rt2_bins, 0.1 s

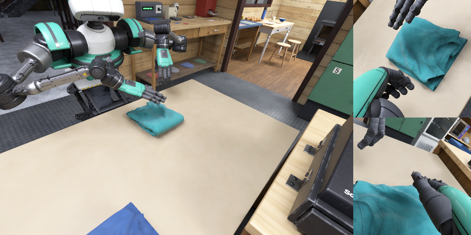R 514 -51 901, 0 21 -98, 58 80 17, 28, tips 55 104 74, 26 141 100, 4 153 102, -17 145 98, -40 123 85. L 405 144 935, -25 4 -97, -88 41 24, 75, tips 15 -2 124, 21 -92 125, 4 -92 125, -13 -92 122, -28 -94 108. Base. Camera 1045 -430 1331, -51 61 -61, 71 69 9

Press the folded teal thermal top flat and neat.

0 134 132 124 132 124 136 180 128 128 128 128 128 128 128 128 128 128 128 128 128 128 128 128 128 128 128 128 128 57 128 128 128 128 128 128 128 128 128 128 128 128 128 128 128 128 128 128
